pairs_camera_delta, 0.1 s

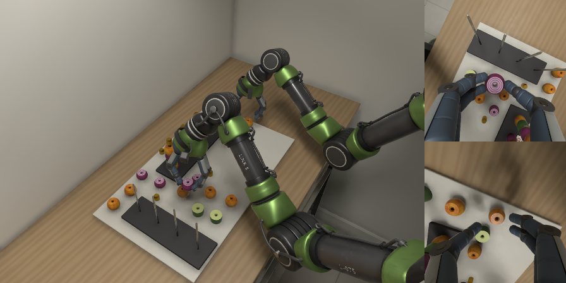R 127 -100 1263, 0 70 71, 100 7 -7, 47, tips 0 -32 145, 12 32 147, -12 32 147. L -65 107 939, -8 89 44, -97 -18 17, 27, tips 0 23 145, 12 -21 146, -12 -22 146. Base. Camera 900, 0 -70 -71

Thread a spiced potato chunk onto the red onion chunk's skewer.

R: position x=+0 y=+0 z=+0 grip=-1 index index_x=+0 index_y=+0 index_z=+0 middle middle_x=+0 middle_y=+0 middle_z=+0 | L: position x=-24 y=+19 z=-60 rotation rx=-0.6 ry=-4.1 rz=-4.2 grip=-15 thumb thumb_x=+0 thumb_y=-7 thumb_z=-2 index index_x=+0 index_y=+6 index_z=-2 middle middle_x=+0 middle_y=+5 middle_z=-2 | base forward=+0 left=+0 turn_left=+0.0
